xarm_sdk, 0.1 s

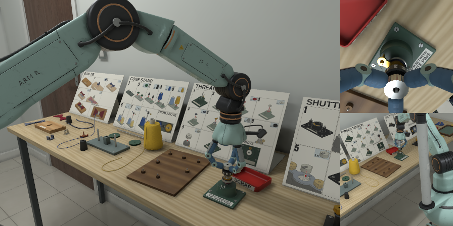R 575 -163 87, -1 0 -100, -97 -23 1, 22, tips 0 -19 131, 16 9 132, -17 9 132. Camera 20 -565 459, 62 74 -28, 76 -65 -2
arm.set_servo_cartesian([575.4, -163.1, 87.4, 179.6, 0.3, -76.6])
arm.set_gripper_position(129)
arm.move_thumb(0.0, -19.2, 131.4)
arm.move_index(16.3, 8.7, 131.7)
arm.move_middle(-16.5, 8.9, 131.8)

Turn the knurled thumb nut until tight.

arm.set_servo_cartesian([575.4, -163.2, 87.4, 179.4, -0.1, -94.1])
arm.set_gripper_position(40)
arm.move_thumb(0.0, -18.2, 131.4)
arm.move_index(14.3, 7.7, 130.8)
arm.move_middle(-14.5, 7.9, 130.8)
